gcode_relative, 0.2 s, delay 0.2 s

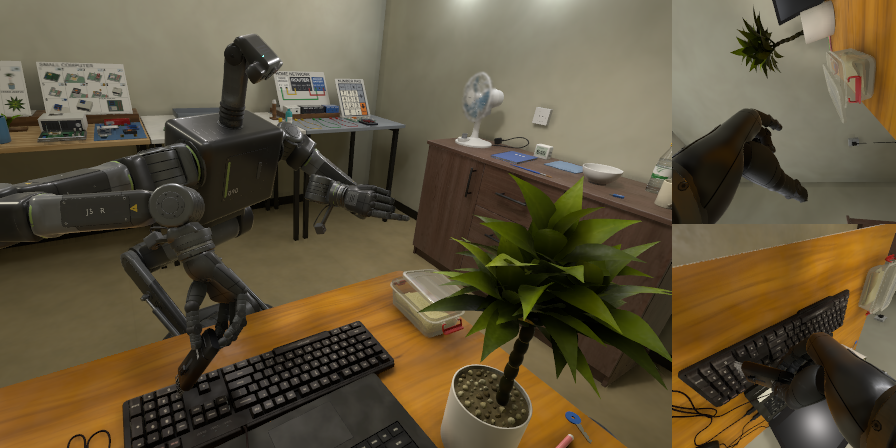R 477 -422 104, 45 -66 -60, 30 74 -60, 12, tips 16 32 124, 21 59 126, 4 60 125, -12 59 120, -27 56 110. L 554 102 165, 78 57 -24, -62 70 -35, 66, tips 15 8 124, 16 -102 125, 6 -43 74, -10 -40 66, -21 -39 60. Base. Camera 871 -685 535, -48 76 -43, 83 56 6

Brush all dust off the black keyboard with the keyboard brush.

T1 G91 G1 X-14.4 Y-20.8 Z0.4 A-0.7 B0.2 C0.2 S0.0
